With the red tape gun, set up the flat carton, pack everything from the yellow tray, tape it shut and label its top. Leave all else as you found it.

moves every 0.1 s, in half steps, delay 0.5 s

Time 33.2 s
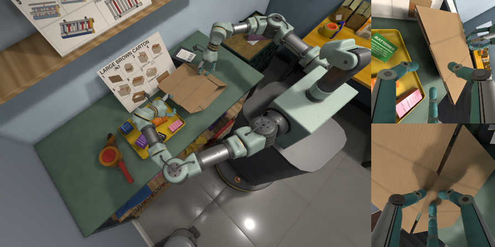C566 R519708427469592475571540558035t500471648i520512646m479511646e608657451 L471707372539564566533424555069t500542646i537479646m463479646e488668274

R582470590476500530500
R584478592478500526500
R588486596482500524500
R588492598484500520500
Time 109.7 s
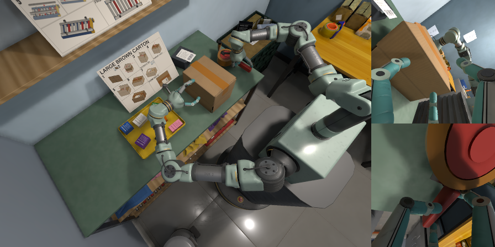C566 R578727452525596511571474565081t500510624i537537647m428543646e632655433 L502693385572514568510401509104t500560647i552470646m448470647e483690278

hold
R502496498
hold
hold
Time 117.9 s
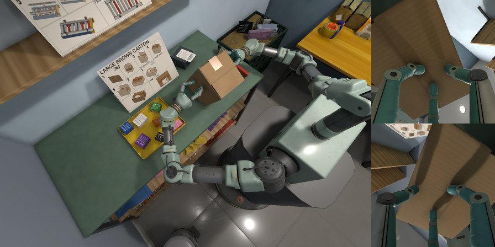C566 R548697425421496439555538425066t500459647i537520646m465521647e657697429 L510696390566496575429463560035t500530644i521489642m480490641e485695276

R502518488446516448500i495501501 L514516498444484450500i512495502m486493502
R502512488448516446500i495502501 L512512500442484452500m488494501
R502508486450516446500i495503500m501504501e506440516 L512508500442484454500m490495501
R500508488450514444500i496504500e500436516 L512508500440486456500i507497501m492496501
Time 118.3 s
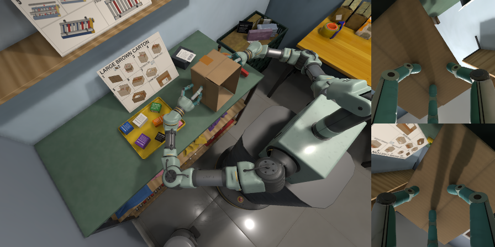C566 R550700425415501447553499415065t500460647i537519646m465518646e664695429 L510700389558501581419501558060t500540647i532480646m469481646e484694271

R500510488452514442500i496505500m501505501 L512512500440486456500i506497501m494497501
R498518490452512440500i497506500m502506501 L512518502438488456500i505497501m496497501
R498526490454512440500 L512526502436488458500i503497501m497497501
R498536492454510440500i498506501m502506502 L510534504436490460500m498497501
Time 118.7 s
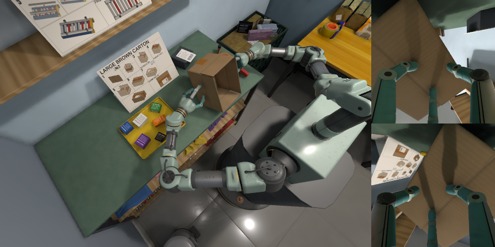C566 R551704425413511453541463417063t500460647i535517647m465517646e668690430 L511704388553511584420538546070t500540647i538478647m461477647e482687268

R496544492454510438500i498506501m502506502 L510542504434490460500i501497501m499497501
R496552492456508438500i498506501m502507501 L508550504434492460500m500497501
R494558492456506436500i498506501 L508558506434494460500i499496501m501496501e510448584
R494568492456504436500 L508568506434496462500
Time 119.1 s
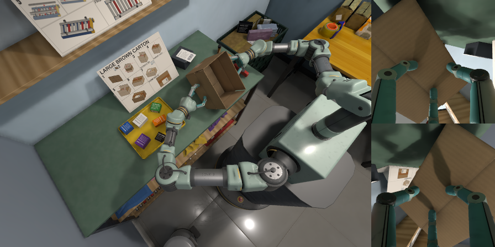C566 R552706425415525454519433428063t500460647i534518646m465518646e669680432 L511706387552524582430567525070t500540647i539479647m460479647e480675270

R494572494458502440500 L508572506436498464500i497495501m502495501
R494558492470500454500 L508554506452500474500i497495500m503495500
L510530506472500484500i496495500m504495500
Ri500505501 Li496494500m504495501
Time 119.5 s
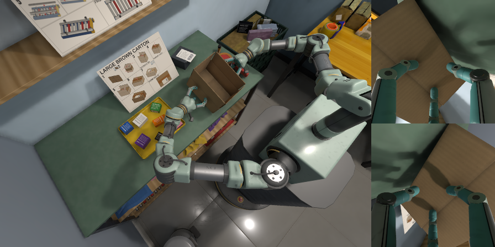C566 R552714425423539450492416446063t500460647i534519647m465519647e664674434 L511714387555539574446584496069t500540647i539481647m461481647e479664277

Ri501503501 Li495496500m503497501
Rm499502501 L512504506i494496500m504498501
Rm498501501
Ri502501501 Li494497500m504499501
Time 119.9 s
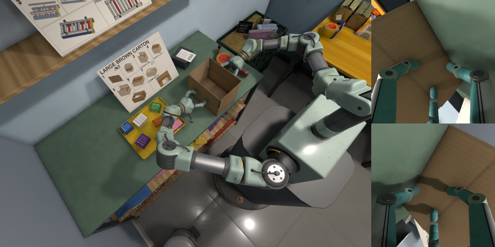C566 R552724426434548442467413465063t500460647i533522647m467523646e654672435 L511724387562549561462587469068t500540647i539480647m463479647e481660289

Ri503501501m497500501 Li494497500
R494504490i503500501 L510502504t500505500i499495500m499497500
R502504496i504500501m496499501 L502502496t500507500i502494500m496496500
R512500506i504499501m496499501 L492496486i504493500m495495500
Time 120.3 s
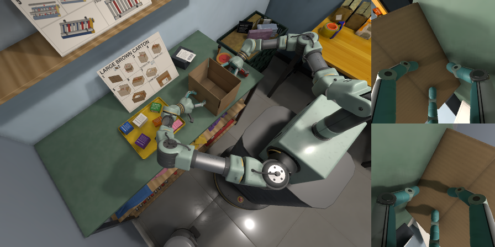C566 R553725426436549441464413466064t500460647i532523647m468524646e652672435 L511725387563549560464587467067t500540647i537479647m464478647e481660290

R524484518i504499500m496498501 L482468476t500503500i505494501m494496501
R538456530 L472434468500502502500i505496501
R552424538i500499500m500498500 L468410464504508510500i503502500m498502500
R564400538506502496500i499499500m501499499 L468406466510516520500i501504500
R578394532522506486500 L470428472518528536500e502458480
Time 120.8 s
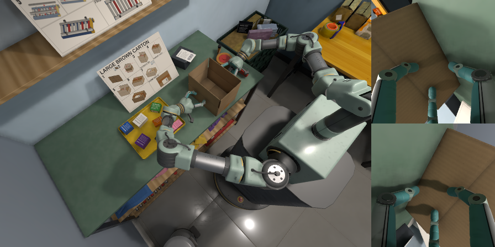C566 R553725425436549441464413466064t500460647i533522647m467522647e652672435 L511725387563549560464587467070t500545647i535477646m464477646e481660291

R590400524542508476500 L472456478524538550500m501501500e502474490
R600410516558512466500 L474476482530546560500e502482500
R604416510566512462500 L476486482532548566500
R608420506570514460500 L476488482534550568500
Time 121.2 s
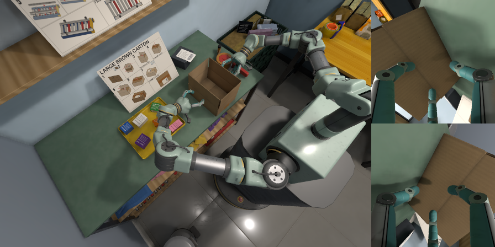C566 R558719430437550441464413465066t500460647i536521647m464520647e656669435 L507717382563551559461586468079t500546647i540474647m459475647e481655286

R608424504570514460500 L478490482534550568500
R610426504572514460500 L478490484532552568500
R608426506572514460500 L478490484532552566500
R608426506572514458500e546448464 L476490484528558564500
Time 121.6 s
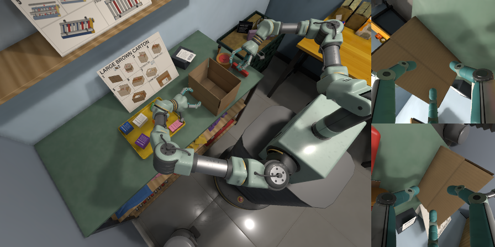C566 R572705435442568456452427451065t500460647i535520647m465520646e668655433 L502710379560559554436576488077t500546647i540476647m460477647e481649283

R604430506568514460500e532464472 L476492484524562560500
R576448504550512470500e518476482 L476490484518566558500
R546468502 L476492484516568558500
L478490484516568558500
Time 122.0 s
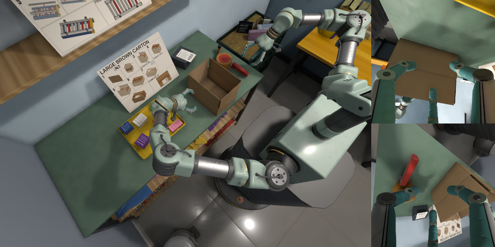C566 R589694436456589489436461434065t500460647i535520647m465520646e682641427 L498709377551570550414548520077t500546647i540476647m460477647e481645281

L478492484516568558500
R502496498 L478492482516568558500
L478490482516568556500e508474504
L478492482512570554500e510472510
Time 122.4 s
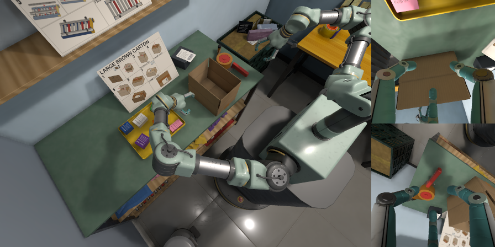C566 R604685438473594522428496431065t500460647i535520647m465520646e689635421 L494708374542579545416515552077t500546647i540476647m460477647e482642281

L478490484508574550500
L478492484502576548500
L478490484498578546500e508488522
L478492484496578544500e506494520
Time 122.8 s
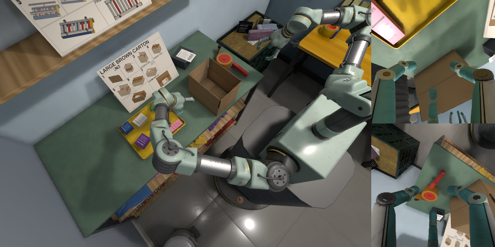C566 R605684439476594525427500432065t500460647i535520647m465520646e690634421 L490708372532587539440487579077t500546647i540476647m460477647e483638282

L478492484496578544500
L478492484496580544500
L478492482496580544500
L478492482494580542500e506488512
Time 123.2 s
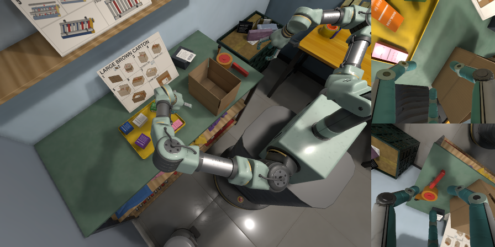C566 R605684439476594525427500432065t500460647i535520647m465520646e690634421 L487707369521592532480472594077t500546647i540476647m460477647e485634283

L478492482492580540500e504494512
L478492484486580536500
L476492484480582532500
L476492484476582530500e510492532
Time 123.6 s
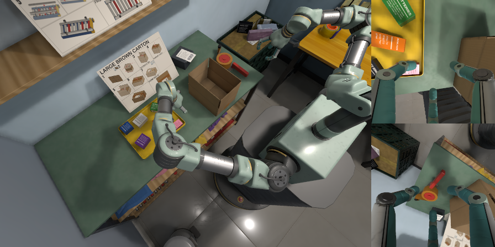C566 R605684439476594525427500432065t500460647i535520647m465520646e689634421 L483706367510597523527475593077t500546647i540476647m460477647e486632285

L476492484474582528500e508496530
L478492484474582528500
L478494482474582528500e508494522
L478494482474582528500e506496516
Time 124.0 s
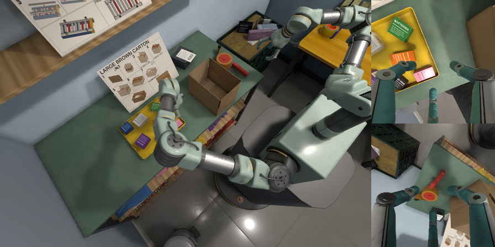C566 R605684439476594525427500432065t500460647i535520647m465520646e689634421 L479706364499599517567488573077t500546647i540476647m460477647e487630286

L480494484476578528500
L486494488482558520500
L492494492490534512500
hold
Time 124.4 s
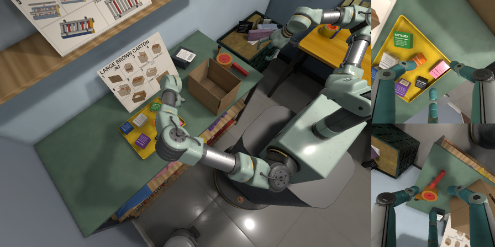C566 R605684439476594525427500432065t500460647i535520647m465520646e689634421 L475705362489599506592508538077t500546647i540476647m460477647e488629289

hold
hold
hold
hold
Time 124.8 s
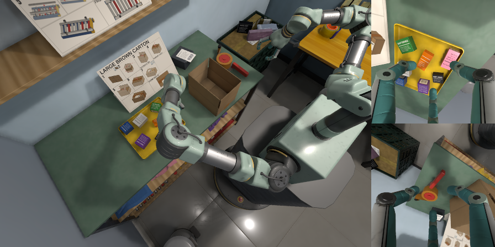C566 R605684439476594525427500432065t500460647i535520647m465520646e690634421 L472704360477597501597523500077t500546647i540476647m460477647e489627291

hold
B502503497
B509512490
L498500496 B518525479
B527537469
B533545463
B535548461
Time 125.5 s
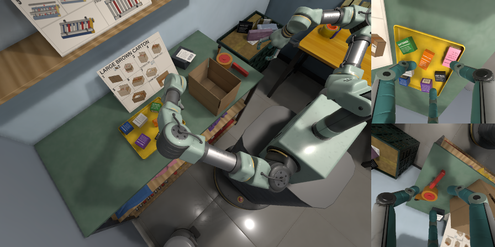C566 R605684439476594525427500432065t500460647i535520647m465520646e690634421 L471704360476597501597524496077t500546647i540476647m460477647e489627291

B533545463
B527537469
B518525478
B508512489
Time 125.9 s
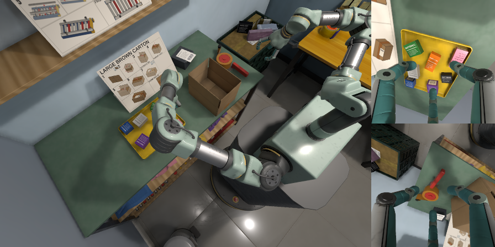C566 R603684438477594527423499436065t500460647i535520647m465520646e684633416 L465703366475597502596525490077t500546647i540476647m460477647e478627296

hold
hold
hold
hold
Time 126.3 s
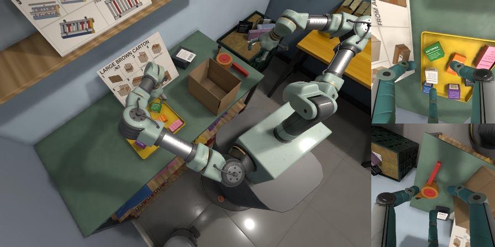C566 R592684437481594529417500444065t500460647i535520647m465520646e674634406 L447705379477597505595524481077t500546647i540476647m460477647e456627309

hold
hold
hold
hold
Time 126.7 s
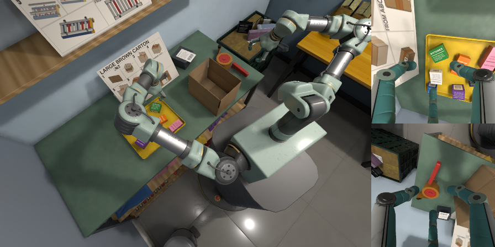C566 R593684436480594529416499446065t500460647i535520647m465520646e673634404 L448703382476597506595525479077t500546647i540476647m460477647e453626311

hold
hold
hold
L498528498
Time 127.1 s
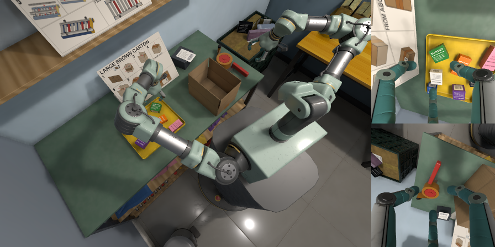C566 R592684437481594529416500446065t500460647i535520647m465520646e673634404 L447704382476597505595524479077t500546647i540476647m460477647e453627311

L498558498500502500500
L496584498500504500500
L496590500
L496568500
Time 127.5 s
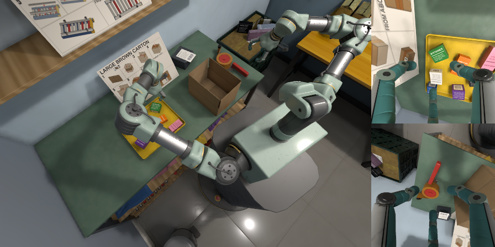C566 R593684436481594529416500446065t500460647i535520647m465520646e673634404 L447704382476597505595524479077t500546647i540476647m460477647e453627311

hold
L500514498
hold
hold
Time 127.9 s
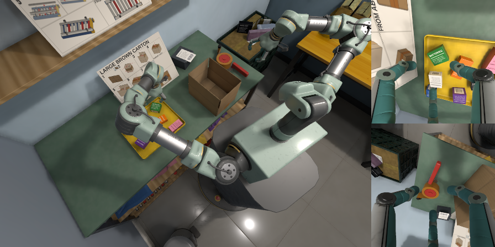C566 R593684436481594529416500446065t500460647i535520647m465520646e673634404 L447711382476597505595524478077t500546647i540476647m460477647e452630312

hold
hold
hold
hold
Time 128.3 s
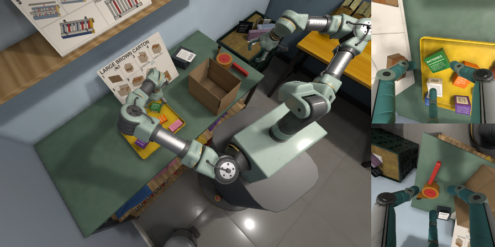C566 R593684437481594529416500446065t500460647i535520647m465520646e673634404 L446719382476597506594524477077t500546647i540476647m460477647e451635314

hold
L498496496
hold
hold
L500498498
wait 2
L500528496e490536504
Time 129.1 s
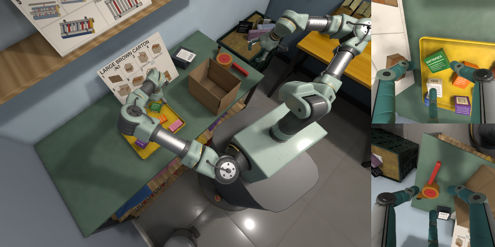C566 R593684436481594529416500446065t500460647i535520647m465520646e673634404 L446720382476597506594524477077t500546647i540476647m460477647e450636314

L498554492e486554506
L498570490
L498566492
L500554494
L500544496
L500530498
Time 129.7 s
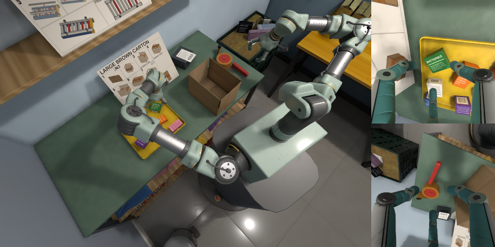C566 R593684436481594529416500446065t500460647i535520647m465520646e673634404 L446720382476597506594525477077t500546647i540476647m460477647e450636314

L500516498
hold
hold
Lt500496500i497503500m504502500
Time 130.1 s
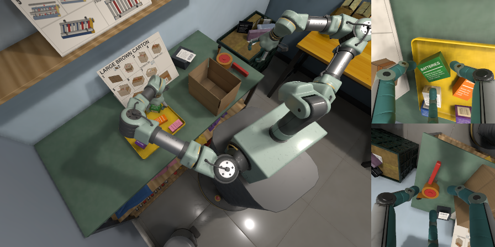C566 R592684436481594529416500446065t500460647i535520647m465520646e673634404 L446730381476597506594524477077t500546647i540476647m460477647e448644314

L500500498500500500500t500488500i490506500m510506500
Li489506500m511506500
Lt500488500i496502500m511507500
Lt500499499i497502498m503502498
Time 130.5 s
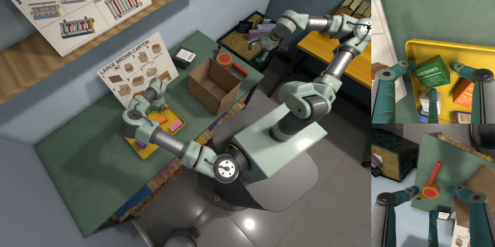C566 R593684436481594529416500446065t500460647i535520647m465520646e673634404 L446734381476597506594524477077t500546647i540476647m460477647e448646315

Lt500495498i490506497m509505497
Lt500491496i482511494m515508494
Lt500489496i482510494
Lt500489497m516506495
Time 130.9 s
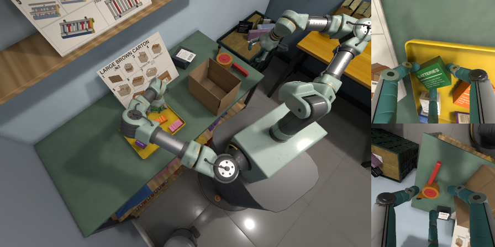C566 R593684437481594529416500446065t500460647i535520647m465520646e673634404 L446734381477597506594524477060t500537647i534480647m467481647e448647315

Li483508495
hold
hold
hold
hold
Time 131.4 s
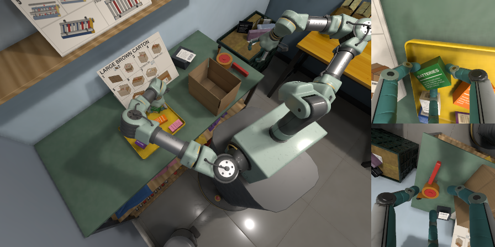C566 R593684436481594529416500446065t500460647i535520647m465520646e673634404 L446735381477597506594524477057t500535646i533482646m468483646e448647315

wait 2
L500460498m516505495
L504424498500498500500
L526382496500490500500
L554360494500478500500
L584348494500468500500
L604344496500460500500
L614346496500456500500m517504495
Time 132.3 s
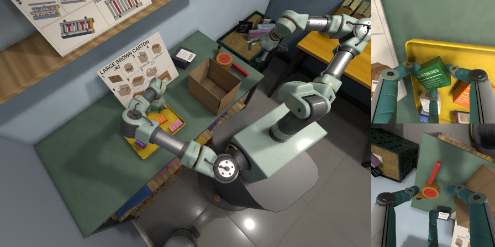C566 R593684436481594529416500446065t500460647i535520647m465520646e673634404 L446733381476597506594524477057t500535646i533482646m469483646e448646315

L618348494498454500500
L620352494498452500500
L624362498498452500500
L634388511500452500500
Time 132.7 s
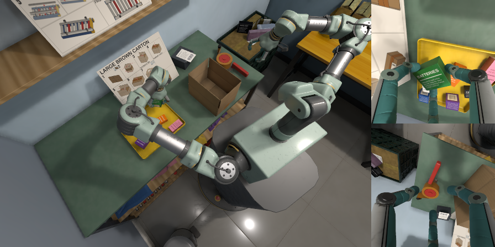C566 R593684436481594529416500446065t500460647i535520647m465520646e673634404 L454712381476597503596524488057t500535646i533482646m469483646e451634313

L648418523500452500500
L662452539500452498500
L670476547500452498500t500491497i481508494
L676490553500454498500
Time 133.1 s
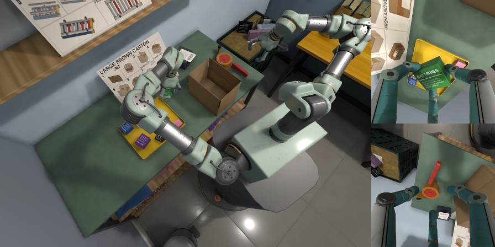C566 R593684437481594529416500446065t500460647i535520647m465520646e673634404 L471690381476597497596524511057t500534646i534482646m469482646e460619317

L678496555500454500500
L674502553500454500500
L664514549500456500500
L628550536500466500500
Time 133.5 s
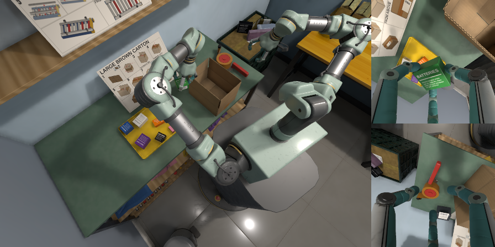C566 R593684436481594529416500446065t500460647i535520647m465520646e673634404 L494677385477597491590524535057t500534646i534482646m469482646e473610325

L584590520502478500500
L536622496
L502638474502496498500
L484640458
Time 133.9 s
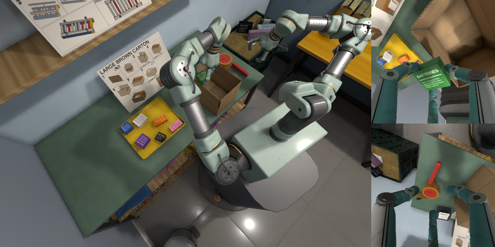C566 R593684437481594529416500446065t500460647i535520647m465520646e673634404 L521677393480597486579525556057t500534646i534481646m469482646e492611341

L478636452
L484632458i481507494
L488628470
L494622482
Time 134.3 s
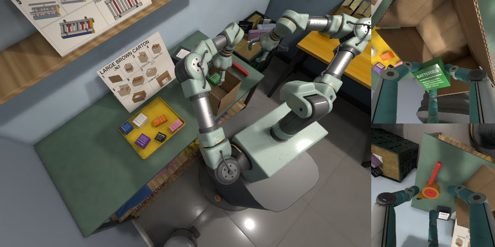C566 R593684437481594529416500446065t500460647i535520647m465520646e672633404 L534690397481597483571525566057t500534646i534481646m469482646e502619351

L498612490
L498590494
L500566496
L500538496
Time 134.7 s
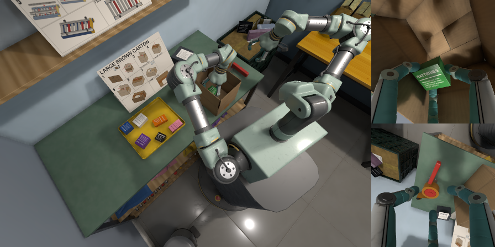C566 R593684436481594529416500446065t500460647i535520647m465520646e672633404 L531712391482597483571524566057t500534646i534481646m469482646e494630354

L500518496
hold
hold
hold
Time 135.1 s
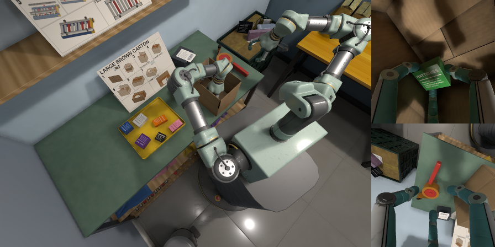C566 R593684437481594529416500446065t500460647i535520647m465520646e673634404 L531729389482597483571524566057t500534646i534481646m469482646e492642357

Lt500492498i480507494
hold
hold
hold
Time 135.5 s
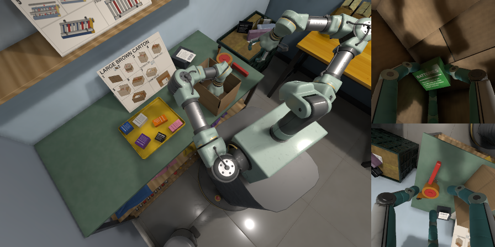C566 R593684436481594529416500446065t500460647i535520647m465520646e673634404 L531733389482597484571524566057t500534646i534481646m469482646e492646358

L500498496
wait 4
Lt500496499i490503498m508502498
Lt500501500i499500500m501500500
Lt500502500i501499500m499499500
Lt500503500i502499500m498499500
Lt500504500i503498500m497498500
Lt500506500i504497500m496497500
L498498498t500505501m496498500
Lt500504501i502499500
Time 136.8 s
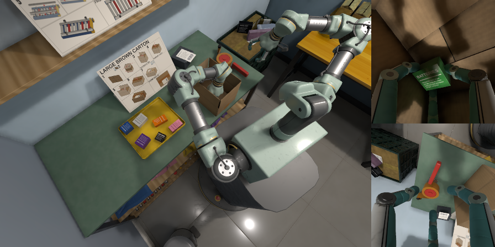C566 R593684437481594529416500446065t500460647i535520647m465520646e672633404 L531733389483597484571524566058t500535646i534480647m468481646e492646358

hold
Li499501500
Lt500501500
hold
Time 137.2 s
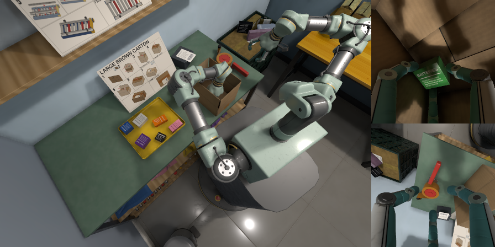C566 R593684436481594529416500446065t500460647i535520647m465520646e672633404 L531733389483597484571524566066t500539646i537479647m465480647e492646358

hold
L500466496t500504500i503498500m496498500
L500430498t500504500
L500384498
L500354498
L500334496
L498324496
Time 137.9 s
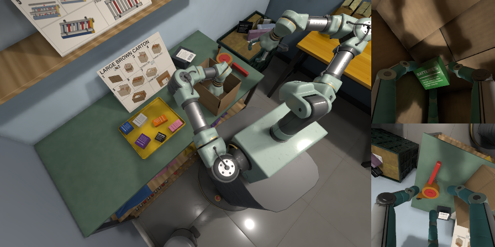C566 R593684437481594529416500446065t500460647i535520647m465520646e672634404 L531733389483597484571524566071t500543647i538478647m463478646e491646358

L492330490
L478344482
L448380462498496500500
L412418444498492500500
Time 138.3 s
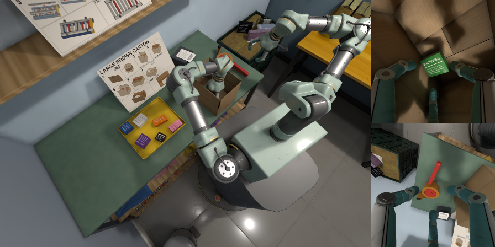C566 R593684437481594529416500446065t500460647i535520647m465520646e672633404 L531720389482597484571524566079t500547647i541477647m459477646e491637355

L380456424500490500500
L360480411500490500500
L352496405500490500500
L352506403500490500500
